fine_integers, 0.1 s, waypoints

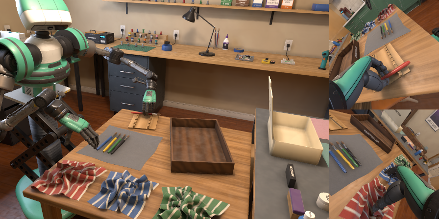R 464 -298 871, 0 1 -100, 94 34 1, 96, tips 15 -12 123, 21 106 124, 4 106 125, -13 107 122, -28 104 102. L 505 255 769, -1 -1 -100, -25 97 -1, 8, tips 15 -35 124, 24 -58 125, 6 -58 124, -9 -40 59, -21 -40 54. Base. Camera 1040 -1003 1425, -29 86 -42, 94 34 4
46408,-29793,87107,-17960,-25736,-149,9600,1495,-1203,12306,2111,10564,12424,395,10632,12533,-1254,10667,12163,-2815,10435,10223,50464,25480,76915,3957,-31054,159,850,1519,-3485,12358,2365,-5840,12464,600,-5830,12444,-941,-3982,5936,-2102,-4007,5365,0,0,0

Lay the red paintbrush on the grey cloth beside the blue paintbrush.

46398,-29778,87054,-17960,-25737,-148,9600,1492,-1200,12307,2112,10562,12425,393,10631,12533,-1256,10666,12164,-2816,10434,10224,50480,25480,78377,3956,-31054,161,0,1612,-3949,12214,2301,-5645,12409,591,-5606,12360,-1041,-4082,5836,-2102,-4107,5265,-14,55,3
